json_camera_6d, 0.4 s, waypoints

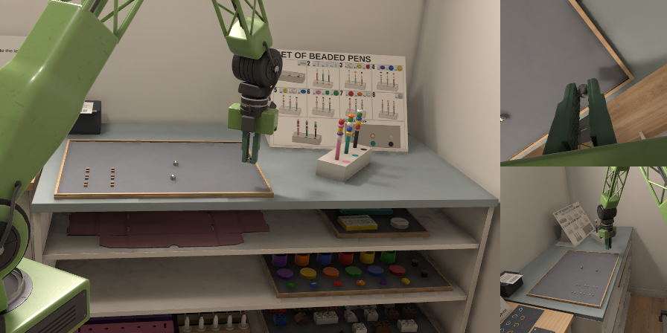R -2 -7 1487, -8 93 35, 96 17 -23, 12. Base. Camera 579, 8 -93 -35
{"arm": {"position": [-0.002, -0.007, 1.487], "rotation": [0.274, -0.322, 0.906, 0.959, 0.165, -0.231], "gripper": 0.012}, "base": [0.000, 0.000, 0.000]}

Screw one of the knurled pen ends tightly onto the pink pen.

{"arm": {"position": [0.070, -0.067, 1.504], "rotation": [-0.202, -0.361, 0.910, 0.976, 0.001, 0.217], "gripper": 0.010}, "base": [0.000, 0.000, 0.000]}
